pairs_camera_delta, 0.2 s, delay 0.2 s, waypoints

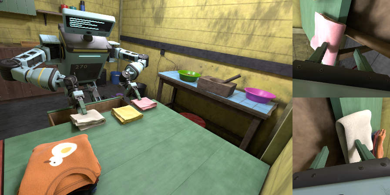R -330 94 743, 45 84 -29, 47 -50 -72, 72. L -64 28 969, 45 84 -29, -48 50 72, 72. Base. Camera 1203, 12 -91 -41

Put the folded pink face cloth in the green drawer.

R: position x=+6 y=-6 z=-10 rotation rx=-7.5 ry=+1.8 rz=-6.2 grip=-18 | L: position x=+7 y=-7 z=-9 rotation rx=-8.0 ry=+1.4 rz=-6.5 grip=-18 | base forward=+1 left=+0 turn_left=+0.0
